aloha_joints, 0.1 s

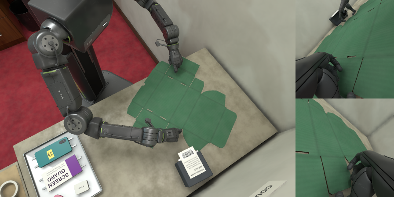R joints 39 32 -41 72 66 -48 -28, 616 -182 2, 10 9 -99, 74 66 13, 32, tips 12 9 91, 13 69 91, 6 36 62, -9 33 55, -18 33 50. L joints 9 46 -30 113 49 -49 -7, 456 172 3, 11 -9 -99, -73 67 -14, 32, tips 14 -9 91, 13 -70 91, 5 -37 62, -8 -34 55, -18 -33 50. Torso joints 721. Base. Camera 597 -437 950, -17 36 -92, 88 48 3
[0.157, 0.803, -0.520, 1.979, 0.852, -0.864, -0.126, 0.40, 0.014, -0.009, 0.091, 0.013, -0.070, 0.091, 0.005, -0.037, 0.062, -0.008, -0.034, 0.055, -0.018, -0.033, 0.050, 0.683, 0.567, -0.718, 1.262, 1.153, -0.846, -0.482, 0.39, 0.012, 0.009, 0.091, 0.013, 0.069, 0.091, 0.006, 0.036, 0.062, -0.009, 0.033, 0.055, -0.018, 0.033, 0.050, 0.721, 0.000, 0.000, 0.000]

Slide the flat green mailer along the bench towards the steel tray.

[0.285, 0.796, -0.539, 2.026, 0.926, -0.999, -0.126, 0.41, 0.016, -0.008, 0.091, 0.012, -0.070, 0.091, 0.005, -0.037, 0.062, -0.008, -0.034, 0.055, -0.018, -0.033, 0.050, 0.693, 0.629, -0.704, 1.433, 1.110, -0.926, -0.344, 0.41, 0.012, 0.007, 0.091, 0.013, 0.069, 0.091, 0.005, 0.037, 0.063, -0.009, 0.033, 0.056, -0.018, 0.033, 0.050, 0.721, 0.000, 0.000, 0.000]
